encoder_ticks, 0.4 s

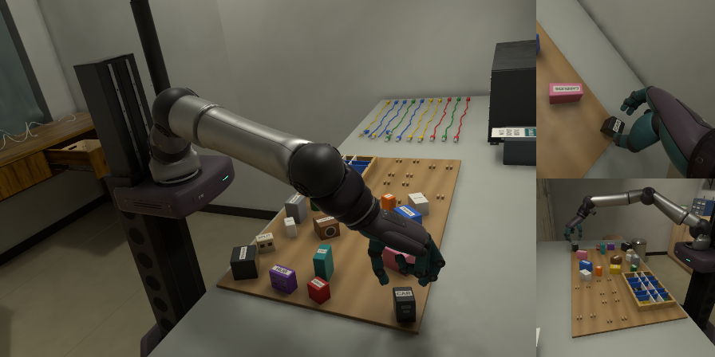R joints 39 66 34 39 -2 54 -51, 740 -251 868, 0 0 -100, 93 37 0, 43, tips 15 18 125, 24 76 125, 7 76 125, -10 40 66, -21 39 60. Torso joints 576. Base. Camera 861 -785 1300, -49 77 -40, 87 47 -17
2490,2799,2433,2493,2020,2662,1466,43,15,18,125,24,76,125,7,76,125,-10,40,66,-21,39,60,576,0,0,2048

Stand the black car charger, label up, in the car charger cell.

2489,2801,2431,2496,2019,2652,1467,43,15,19,124,24,75,126,7,76,125,-10,40,66,-21,39,60,576,0,0,2048
